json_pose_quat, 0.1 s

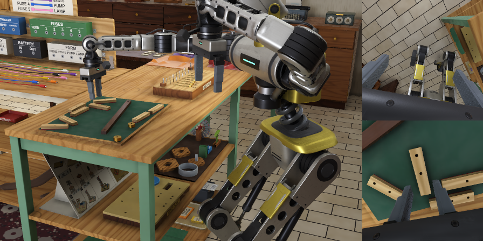R 504 -522 824, -3 4 -100, 74 67 0, 35. L 333 160 1041, 0 0 -100, 0 -100 0, 110. Base. Camera 845 1227 1371, -35 -87 -35, -93 38 1
{"right": {"position": [0.504, -0.522, 0.824], "rotation": [0.023, -0.408, -0.913, -0.010], "gripper": 0.035}, "left": {"position": [0.333, 0.160, 1.041], "rotation": [0.000, 1.000, 0.000, 0.000], "gripper": 0.110}, "base": [0.000, 0.000, 0.000]}

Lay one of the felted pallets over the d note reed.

{"right": {"position": [0.504, -0.522, 0.823], "rotation": [0.023, -0.409, -0.912, -0.010]}, "left": {"position": [0.333, 0.161, 1.040]}}
